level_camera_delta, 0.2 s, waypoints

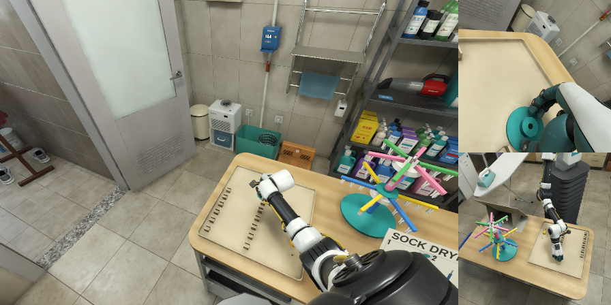R 166 766 575, 0 100 -1, -10 1 100, 38, tips 15 20 124, 24 73 126, 6 73 125, -10 40 66, -22 39 60. Base. Head -30 42. Camera 790, 0 67 74, 100 0 0

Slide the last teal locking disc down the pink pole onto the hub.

R500501499500500500499t500500500m500500500r500500500l500500500 B500500500
